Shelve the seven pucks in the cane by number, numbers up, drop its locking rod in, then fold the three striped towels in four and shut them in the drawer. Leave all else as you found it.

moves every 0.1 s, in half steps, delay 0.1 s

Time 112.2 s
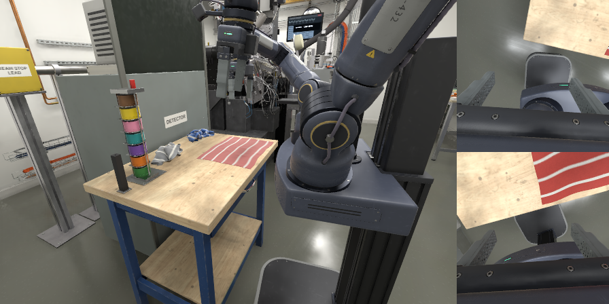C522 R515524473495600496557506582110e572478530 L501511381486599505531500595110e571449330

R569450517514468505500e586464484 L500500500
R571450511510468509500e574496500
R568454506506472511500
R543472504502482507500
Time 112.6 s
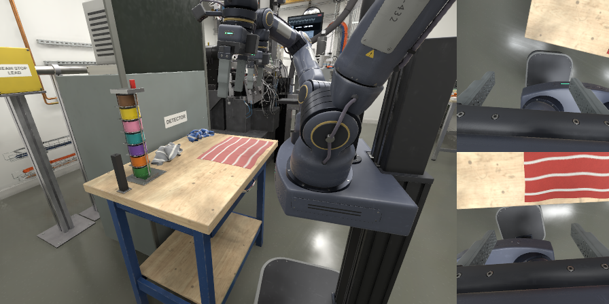C522 R530513476489599505536500593110e587477530 L501511381487599505531500595110e571449330

R513492501
hold
hold
hold
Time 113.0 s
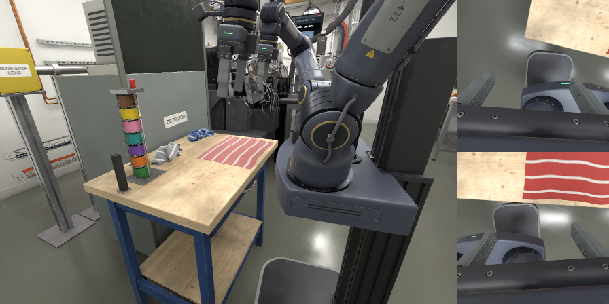C522 R533511476487599504531500595110e587478531 L501511381487599504531500595110e571449330

hold
L501500501
hold
hold
hold
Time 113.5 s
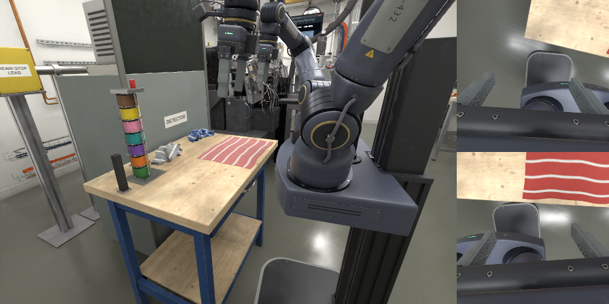C522 R533511476487599504531500595110e587478531 L501511381487599504531500595110e570449330

B500497499
B499487495
B499473490
B498460485
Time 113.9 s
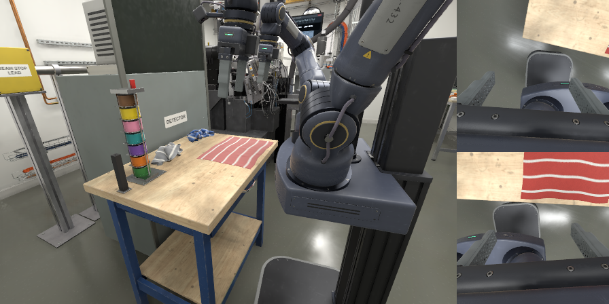C522 R534511479487599505532500595110e589478533 L502511384487599505532499595110e571449332

R505500510 B497450481
B496443478
B496439477
B496440477
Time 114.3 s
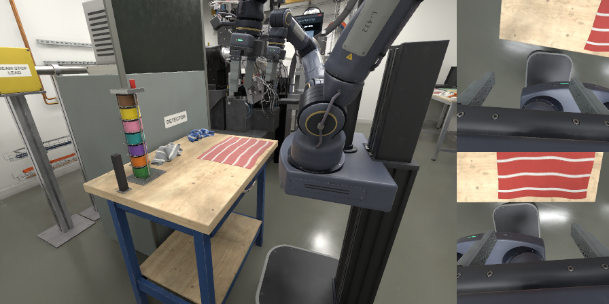C522 R550511507487599505538500592110e608478557 L511511415487599506539500592110e576449358

B497445479
B497454482
B498463486
B499477492
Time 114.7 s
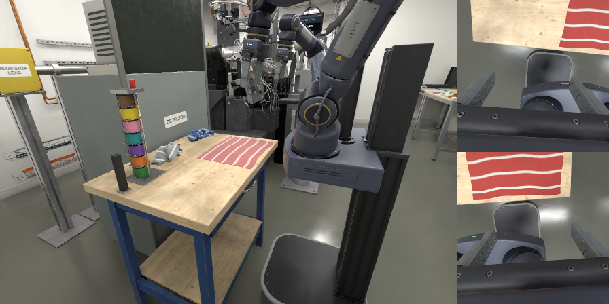C522 R563511527488599506543500590110e622478572 L519511437487599506543500590110e580449375

hold
hold
hold
hold
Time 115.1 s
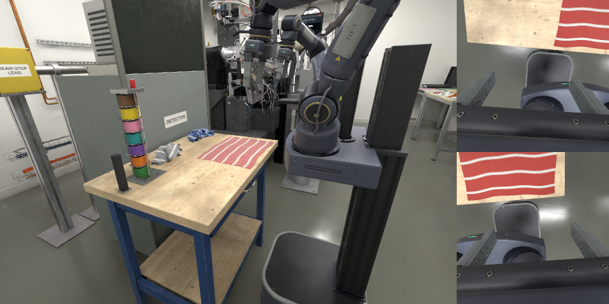C522 R565511530488599506544500590110e626478577 L520511440488599506544500590110e582449380

hold
hold
hold
R500504500500498500495 L500504500500500500495
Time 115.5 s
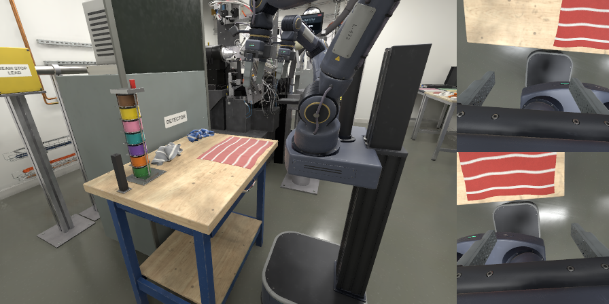C522 R565511530488599506544500590110e626478577 L520511441487599506544500590110e582449380

R498530509500488497500e516506501 L505530513
R495560520500478497490e521518506 L510560525500500500490
R493572526500472497500e523522508 L511572532
R493572526501472496495e517524511 L510572534500500500492
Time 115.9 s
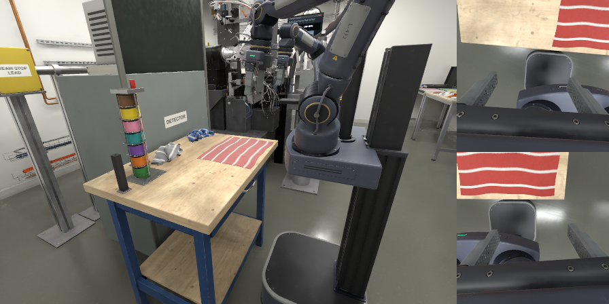C522 R564520533489599504533499594100e629480578 L521520444487599506544500590100e579448381

R494572524501472496500e505536518 L510572531
R491572524498472496495 L510572531501500501495
R493572526498472496500 L511572532
R494572524501472496495 L510572531501500499495
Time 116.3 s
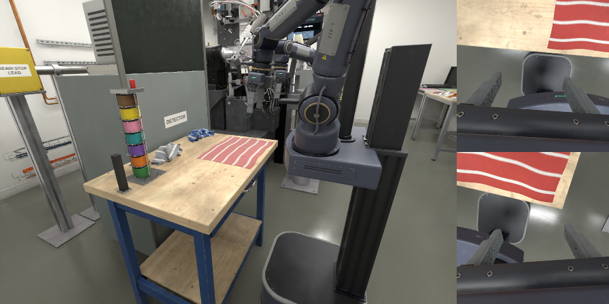C522 R562536539492600502512499599090e630488581 L523536451487599506544501590090e568446385

R494572524501472496500 L510572531
R493572526501472496495e491556522 L511572532501500501495
R493572526501472496500e491560522 L511572532501500501500
R494572524501472496495e495554517 L513572531500500500495
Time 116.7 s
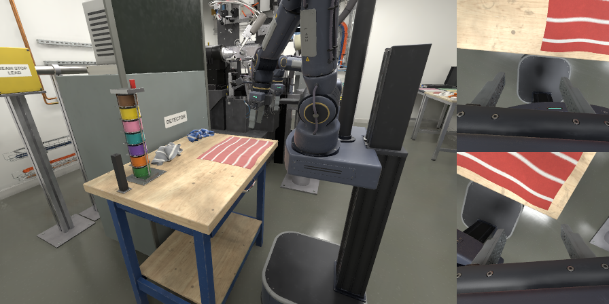C522 R560553545495600501490499600080e629499586 L526553459487599506544500590080e549445394

R494570524500472497500e498552511 L511572529
R494570524500472497495e499552510 L511570529503500500495
R494570524501472496500e495550509 L513570531
R495566523501474496500e495544506 L511568529
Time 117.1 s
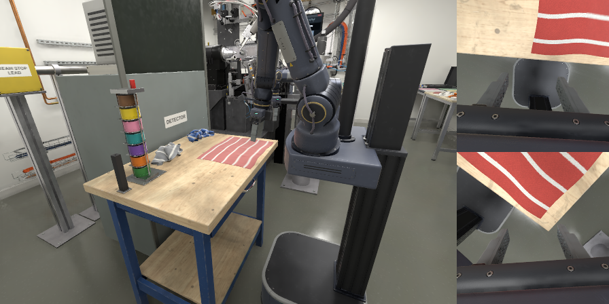C522 R559569551499600500469500595070e628511589 L528569466488599506544500590070e529449410

R498540514501486499500e500526503 L506540517500500500500
L504512504
hold
R500496497500500500500
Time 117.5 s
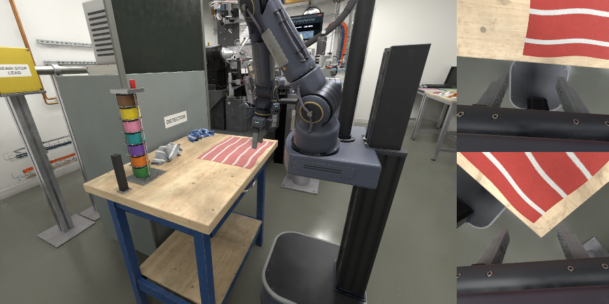C522 R558576554500600500460500592070e627518590 L529576469488599506544500590070e522454423

hold
hold
R500506497500494500503 L496506499499514501503
R500514497500486500496 L493514502497528500497
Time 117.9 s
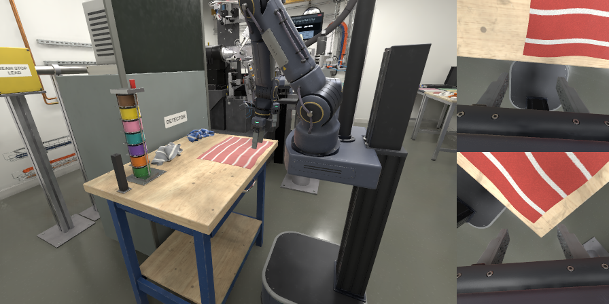C522 R558577554500600500458500591070e627518590 L529577469488599506548500588070e522454424

R500516500500484500500 L492516503497534497500
R499516501501486501492 L492516503499534499495
R500516500501486501500 L492516503497534500500
R499516499500484500500 L492516503497534500500
